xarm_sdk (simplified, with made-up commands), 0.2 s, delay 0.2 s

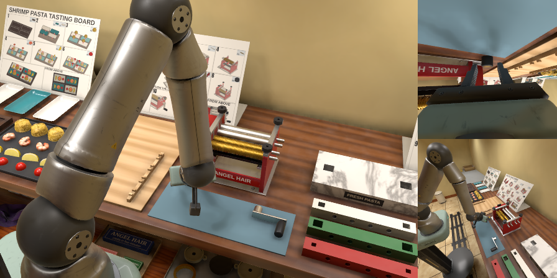R 479 -39 43, 60 36 -71, -51 86 1, 46. Base. Camera -286 -372 777, 76 28 -59, 35 -94 2
arm.set_servo_cartesian([479.2, -38.8, 42.9, 179.6, 44.8, -149.6])
arm.set_gripper_position(352)
base.move(0.0, 0.0, 0.0)

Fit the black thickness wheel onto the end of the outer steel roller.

arm.set_servo_cartesian([496.5, -29.8, 29.8, 176.2, 38.3, -152.6])
